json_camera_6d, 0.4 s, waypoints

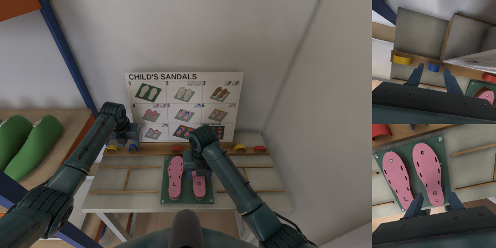R 48 185 620, 1 71 71, 100 -2 0, 55. L -234 82 729, -1 57 82, 100 0 1, 50. Base. Head 0 43. Camera 625, 0 -73 -68
{"right": {"position": [0.048, 0.185, 0.620], "rotation": [-0.017, -0.707, 0.707, 1.000, -0.019, 0.005], "gripper": 0.055}, "left": {"position": [-0.234, 0.082, 0.729], "rotation": [-0.008, -0.819, 0.573, 1.000, -0.003, 0.010], "gripper": 0.050}, "base": [0.000, 0.000, 0.000], "head": [0.001, 0.751]}

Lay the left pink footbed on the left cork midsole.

{"right": {"position": [0.048, 0.204, 0.637], "rotation": [-0.016, -0.722, 0.691, 1.000, -0.020, 0.003], "gripper": 0.052}, "left": {"position": [-0.234, 0.082, 0.729], "rotation": [-0.011, -0.816, 0.578, 1.000, -0.009, 0.007], "gripper": 0.050}, "base": [0.000, 0.000, 0.000], "head": [0.000, 0.751]}
